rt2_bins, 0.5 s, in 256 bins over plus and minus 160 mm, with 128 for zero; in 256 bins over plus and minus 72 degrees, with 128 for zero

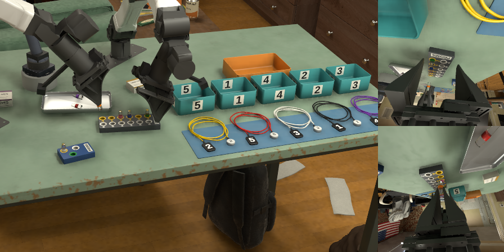R 276 -64 70, 46 45 -76, -70 71 0, 10. L 400 30 41, -31 -30 -90, 70 -71 -1, 75. Camera 1239 -1146 882, -45 72 -52, 83 55 5

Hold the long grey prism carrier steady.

0 131 132 120 127 129 128 254 126 129 109 128 128 127 0
